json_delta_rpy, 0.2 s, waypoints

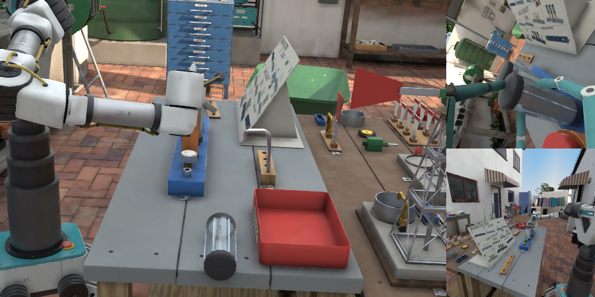R 393 -360 174, 41 85 -33, -14 -29 -95, 58, tips 0 -33 198, 31 19 199, -32 19 199. Base. Camera -129 -1680 574, 40 85 -36, 91 -40 6

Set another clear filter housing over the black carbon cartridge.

{"arm": {"position": {"x": 0.2, "y": -0.9, "z": -0.9}, "rotation": {"roll": -0.4, "pitch": 0.1, "yaw": -0.3}, "grip": 0.46, "thumb": {"thumb_x": 0.0, "thumb_y": -15.0, "thumb_z": 0.9}, "index": {"index_x": 9.5, "index_y": 5.0, "index_z": 0.5}, "middle": {"middle_x": -9.9, "middle_y": 5.8, "middle_z": 0.5}}, "base": {"forward": 0.0, "left": -0.7, "turn_left": 0.0}}
